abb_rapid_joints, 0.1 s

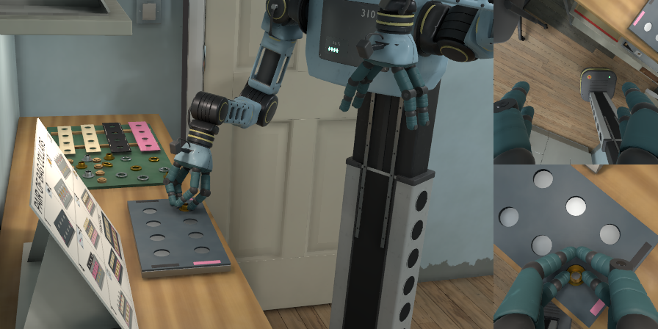R joints 1 15 -18 111 9 -82 104, 474 -171 901, 42 7 -91, 16 -99 0, 0, tips 19 -6 130, 19 7 130, -19 15 131, -19 -15 131. L joints 126 65 -110 109 109 -98 133, 431 290 1209, 0 0 -100, 0 -100 0, 112, tips 19 66 131, 19 -66 131, -19 -66 131, -19 66 131. Torso joints 816. Base. Camera 1382 870 1494, -69 -64 -34, -69 72 5
T_ROB_R: MoveAbsJ [1.2,15.0,-18.4,111.3,9.3,-82.4,103.7], vmax, fine, tool0;
T_ROB_R: g_MoveTo 0.0;
T_ROB_R: Set_thumb [18.6,-5.8,130.4];
T_ROB_R: Set_index [18.6,7.4,130.5];
T_ROB_R: Set_middle [-18.6,15.2,130.8];
T_ROB_R: Set_ring [-18.6,-15.0,130.8];
T_ROB_L: MoveAbsJ [126.4,64.7,-109.9,108.7,108.5,-97.8,132.6], vmax, fine, tool0;
T_ROB_L: g_MoveTo 111.7;
T_ROB_L: Set_thumb [18.6,66.1,131.0];
T_ROB_L: Set_index [18.6,-66.1,131.0];
T_ROB_L: Set_middle [-18.6,-66.1,131.0];
T_ROB_L: Set_ring [-18.6,66.1,131.0];
Set_torso [816.2];
Set_base [0.0,0.0,0.0];

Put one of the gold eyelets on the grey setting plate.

T_ROB_R: MoveAbsJ [1.2,15.0,-18.3,111.4,9.4,-82.5,103.6], vmax, fine, tool0;
T_ROB_R: Set_thumb [18.6,-4.7,130.3];
T_ROB_R: Set_index [18.6,4.0,128.6];
T_ROB_R: Set_middle [-18.6,10.3,129.1];
T_ROB_R: Set_ring [-18.6,-11.0,129.8];
Set_base [-0.1,-0.1,0.0];
